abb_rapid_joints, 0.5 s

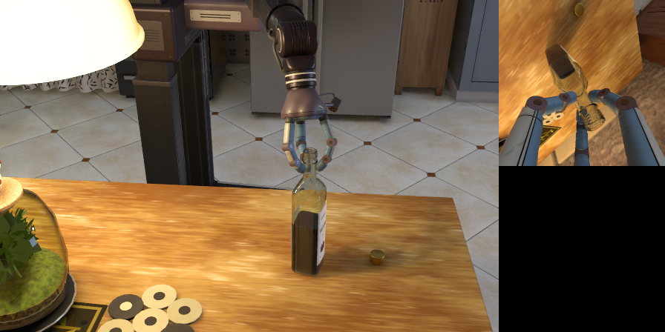R joints 69 183 150 0 -61 0, 375 -833 254, 18 -45 -87, 32 -81 49, 22, tips 0 -17 145, 17 10 146, -17 10 146. Torso joints 759. Camera 473 -1832 867, -18 83 -52, 98 20 -2
MoveAbsJ [68.7,183.4,149.9,-0.1,-60.8,0.1], vmax, fine, tool0;
g_MoveTo 21.5;
Set_thumb [0.0,-17.1,145.1];
Set_index [17.4,9.6,145.9];
Set_middle [-16.7,9.5,145.6];
Set_torso [758.9];

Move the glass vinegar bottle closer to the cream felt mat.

MoveAbsJ [68.6,183.3,149.9,-0.1,-60.6,0.1], vmax, fine, tool0;
g_MoveTo 6.9;
Set_thumb [0.0,-10.2,142.1];
Set_index [4.4,3.7,139.9];
Set_middle [-3.6,5.6,139.5];
Set_torso [757.2];
